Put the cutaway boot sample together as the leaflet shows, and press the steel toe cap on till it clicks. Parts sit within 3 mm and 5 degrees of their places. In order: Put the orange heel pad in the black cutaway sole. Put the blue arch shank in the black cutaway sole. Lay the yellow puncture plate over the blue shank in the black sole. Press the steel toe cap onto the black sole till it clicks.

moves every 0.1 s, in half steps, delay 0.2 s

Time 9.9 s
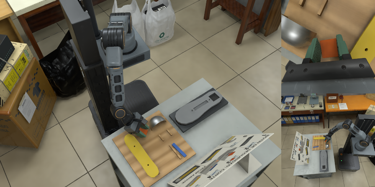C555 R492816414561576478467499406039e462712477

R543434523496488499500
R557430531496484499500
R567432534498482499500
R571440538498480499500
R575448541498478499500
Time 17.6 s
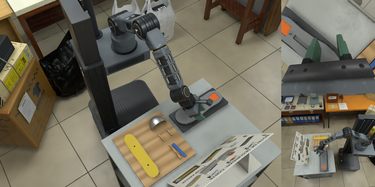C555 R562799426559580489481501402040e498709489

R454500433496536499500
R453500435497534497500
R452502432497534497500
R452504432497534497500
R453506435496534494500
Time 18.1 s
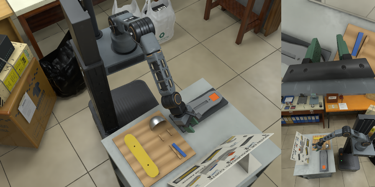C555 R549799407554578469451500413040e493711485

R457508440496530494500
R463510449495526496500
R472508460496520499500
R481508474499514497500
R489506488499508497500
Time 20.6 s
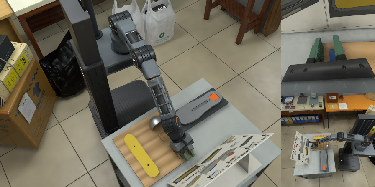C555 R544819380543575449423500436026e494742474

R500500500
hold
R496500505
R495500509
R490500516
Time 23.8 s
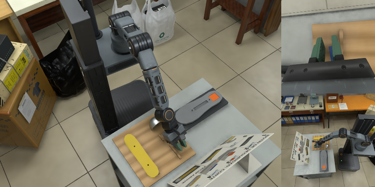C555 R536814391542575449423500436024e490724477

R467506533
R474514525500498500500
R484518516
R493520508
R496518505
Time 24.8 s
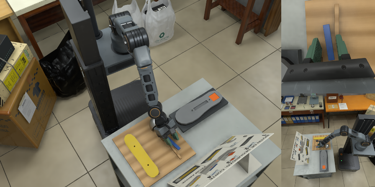C555 R527819400543574449424500435036e486718478

hold
hold
hold
hold
R500500500500500500471
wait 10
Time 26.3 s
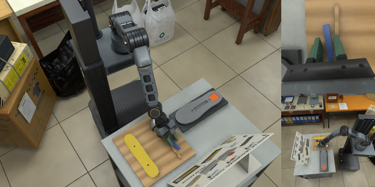C555 R527819400543574449424500435019e486719478

hold
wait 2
R500486500
R501472503498496499500
R509462510495488496500
R519458519495480496500
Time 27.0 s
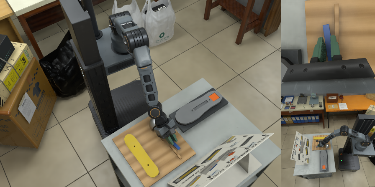C555 R527816400544574449424500435015e486716479

R527458531494474498500
R535464540496468499500
R538474543499464497500
R540480544499464497500
R539484546499464497500
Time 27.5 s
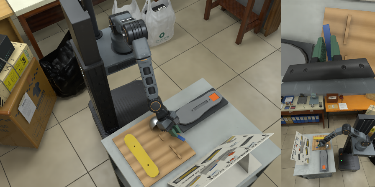C555 R533806408556571457441498419015e486709483

R539484546499464497500
R537488545501466498500
R537490545501466498500
R539492546500464500500
R537494545500464500500
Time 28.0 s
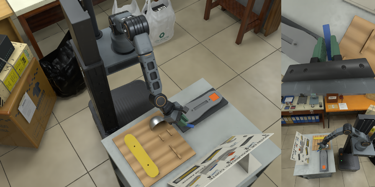C555 R544802420568570477471497404015e488707485

R535496544502464501500
R535498544502464501500
R533498544500466500500
R533498544500466500500
R532500543501464503500
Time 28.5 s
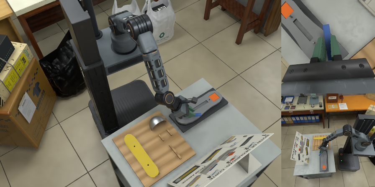C555 R554801432571570502505498400015e492708486

R532502543501464504500
R530506542501466504500
R530506540501466504500
R526508535501468504500
R521510531501474504500
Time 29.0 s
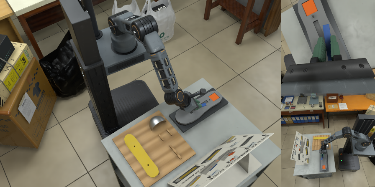C555 R562802444564573524537498407015e498711487

R515508522499482502500
R511508517499486502500
hold
R501502503502498501500
R500500500
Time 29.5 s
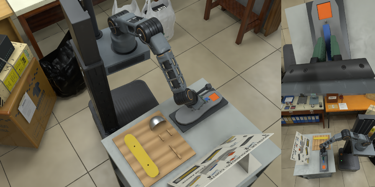C555 R567804451556575536555500416015e502715488

hold
hold
R500502500506500502500
R501506503511502504500
R501512503513502505500
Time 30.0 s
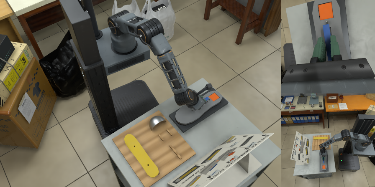C555 R567804451556574537555500417015e502715487

R501516503513502505500
R499522502511500504500
R500522500
R500518500
R500512500500502500500
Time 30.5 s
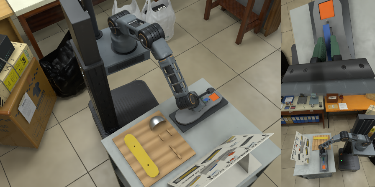C555 R567809452553572545554512417015e503722485

R500504494
R500502489
R498502493495500496500
R497502497489500494500
R498502499487500495500
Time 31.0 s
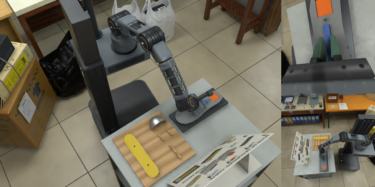C555 R567811450553572545553513416015e503724484

R498502499488500498500
R499502502490500499500
R501502504492500497500
hold
hold
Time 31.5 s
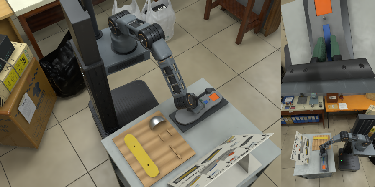C555 R567811451556574537554501416015e503720486

hold
R500502500500500500514
R500502500500500500509
hold
hold
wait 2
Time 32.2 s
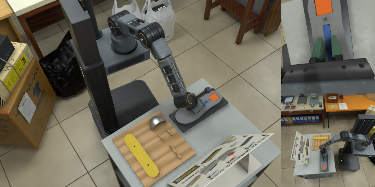C555 R567811451557574537554500416023e503719486

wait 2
R501488498498500499500
R496474494498502499500
R483464483497512501500
R466460471499522502500
R451462459501528503500
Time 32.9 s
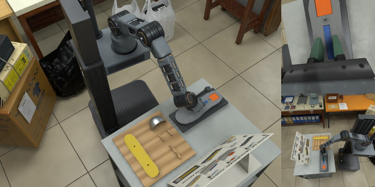C555 R566808450557574535552500415024e501715487

R443470450501534504540
R438476447501536504540
R436480448501536504540
R436484448502536505540
R436486446503536503540
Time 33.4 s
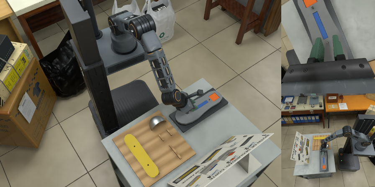C555 R551799438563576517525501403024e490706487

R434488445501536503540
R434492445501538504540
R434492445501538503536
R433492445499536502500
R429494443499536502500
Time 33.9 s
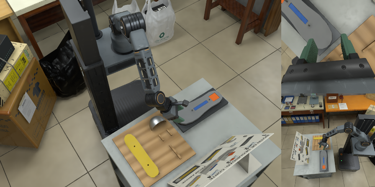C555 R533796422563578496489503401066e481703486

R429496443500538500500
R429498441500538500500
R429500441500536500500
R429500443498536499500
R427500443498536499500
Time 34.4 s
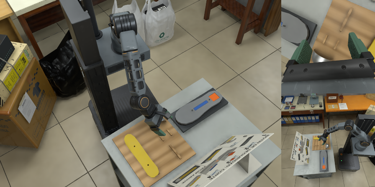C555 R514794406558578475456504410088e473704483

R426502440498538499500
R426506440496536499500
R432508446496532499500
R440508453497528497500
R455510465497522497500
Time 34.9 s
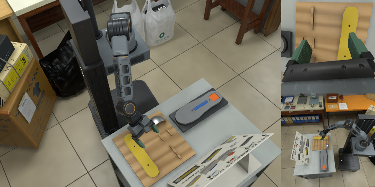C555 R494795390547576456428503430088e466708480

R470510477498516499500
R485506488
hold
hold
hold
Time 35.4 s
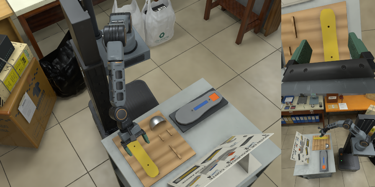C555 R485797383541575448419504442088e463711478

hold
R507512498501502498490
R511528498499504496500
R512550496498506495500
R510566497
R507566498499502497500
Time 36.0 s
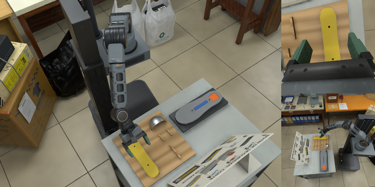C555 R486802383542574447418505443082e464713477

R502554501
R499538502
R500526500
R500516500
R500510500
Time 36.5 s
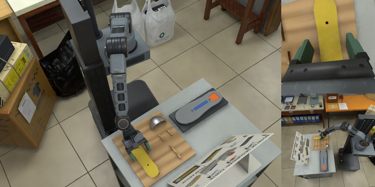C555 R488817382542573446417506444078e465724472

hold
hold
hold
R500500500500500500464
hold
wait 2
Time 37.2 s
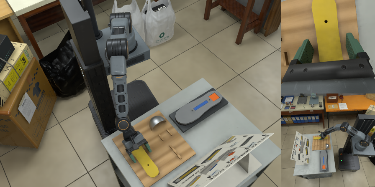C555 R488818382542573446417506444078e465725471

hold
hold
hold
hold
hold
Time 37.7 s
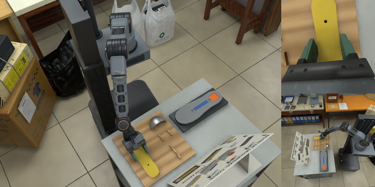C555 R488818382542573446417506444054e465725471

hold
R501486503
R504472506498498499500
R517460517497492501500
R534456531499482502500
R550458550501474503500
R559466561501468503500
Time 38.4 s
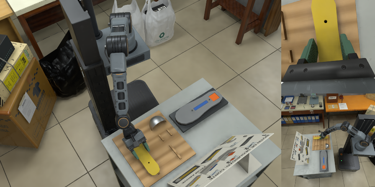C555 R490812385544572447420505441054e466718474

R563472567501464503500
R565478567501464503500
R565484567501464503500
R565486567503464503500
R564488565502464501500
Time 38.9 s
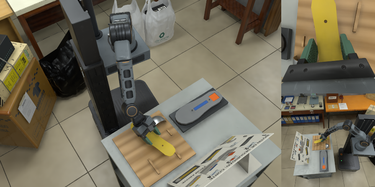C555 R506804402556574462441503419054e472707481

R562490564502464501500
R562492566502464501500
R560494565500464500500
R558496563500464500500
R557496560500464500500
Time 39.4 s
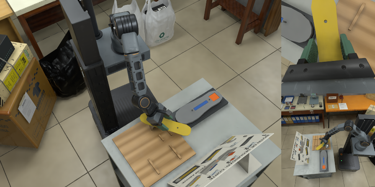C555 R522801418563576481468503405054e477703485

R557496560500464500500
R555496560500466500500
R555498560501466498500
R553500559501464498500
R552502558499464497500
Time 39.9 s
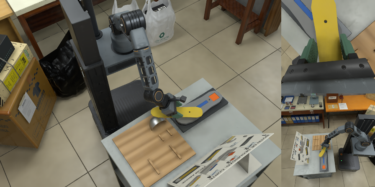C555 R538800435565576502501503400054e484701488

R552502558499466497500
R552502558499466497500
R550504556499466497500
R544508549499468497500
R538508543499472497500
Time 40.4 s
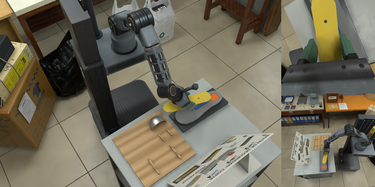C555 R554801453561575525537501407054e495703492

R527508531500480500500
R518508521500486500500
R509506512
hold
hold
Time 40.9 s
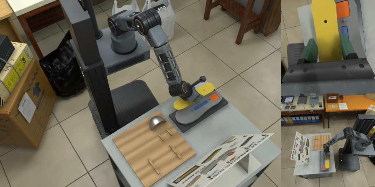C555 R561803462556575536554500416054e500706492

hold
R511500481
R523504464
R528510457
R527512459498500499500
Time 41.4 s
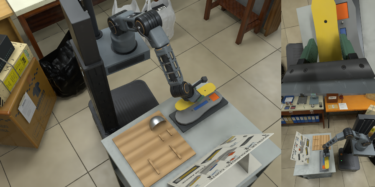C555 R564804459556574537555500416054e501709491

R519516471
R510522484
R505518493
R503510499
R500510500
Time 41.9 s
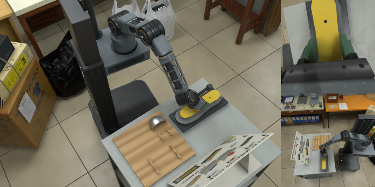C555 R569808452556575536555499416054e503718487

R499510502
R500510500
R500510500
hold
R500504500
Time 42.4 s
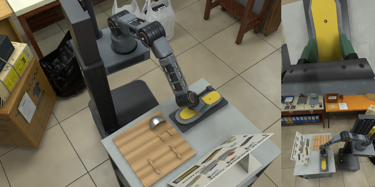C555 R569811452556574536555499416054e504719486

hold
hold
R500500500500500500500
hold
hold
hold
R500500500500500500514
R500500500500500500511
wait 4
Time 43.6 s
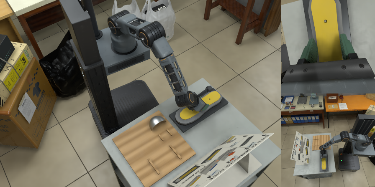C555 R569811452556574536555499416058e504719486

hold
hold
R500488500500502500500
R498476499498504499500
R489468494497512497500
R480466491499520496500
